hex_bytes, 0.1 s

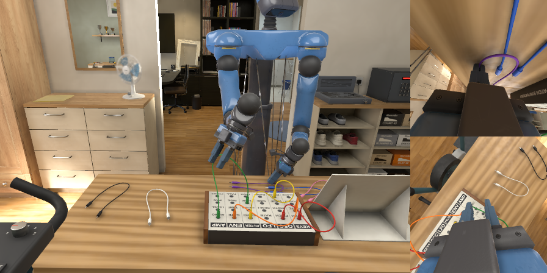R 41 398 818, -47 86 -19, -68 -21 70, 28. L 325 652 1136, -49 87 11, -23 0 -97, 2. Base. Camera 1469, 0 35 94, 100 -1 0

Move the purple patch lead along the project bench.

800800800800800800B287AE80578E7EB8017EAFEE800800800
